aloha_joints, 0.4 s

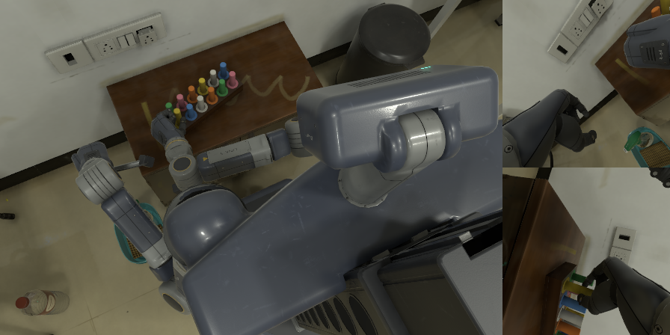R joints -40 43 -53 54 -33 -83 23, 476 161 477, 60 -61 -51, 71 70 0, 5, tips 15 32 124, 15 60 126, 7 45 63, -10 43 56, -22 41 51. L joints 100 20 -73 119 25 -85 -19, 392 383 529, 0 18 -98, -100 0 0, 17, tips 15 -24 124, 15 -69 125, 7 -43 74, -10 -40 66, -21 -39 60. Torso joints 222. Base. Camera -32 219 1479, 28 -17 -95, -43 -90 4
[1.754, 0.352, -1.271, 2.077, 0.431, -1.482, -0.330, 0.18, 0.015, -0.024, 0.124, 0.015, -0.069, 0.125, 0.007, -0.043, 0.074, -0.010, -0.040, 0.066, -0.021, -0.039, 0.060, -0.702, 0.742, -0.931, 0.941, -0.582, -1.445, 0.408, 0.06, 0.015, 0.032, 0.124, 0.015, 0.060, 0.126, 0.007, 0.045, 0.063, -0.010, 0.043, 0.056, -0.022, 0.041, 0.051, 0.222, 0.000, 0.000, 0.000]

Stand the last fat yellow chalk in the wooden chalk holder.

[1.754, 0.352, -1.271, 2.077, 0.431, -1.482, -0.330, 0.18, 0.015, -0.025, 0.124, 0.015, -0.069, 0.125, 0.006, -0.043, 0.074, -0.010, -0.040, 0.066, -0.021, -0.039, 0.059, -0.709, 0.739, -0.931, 0.921, -0.584, -1.434, 0.424, 0.00, 0.016, 0.042, 0.122, 0.017, 0.051, 0.123, 0.007, 0.044, 0.064, -0.010, 0.043, 0.056, -0.021, 0.041, 0.052, 0.222, 0.000, 0.000, 0.000]
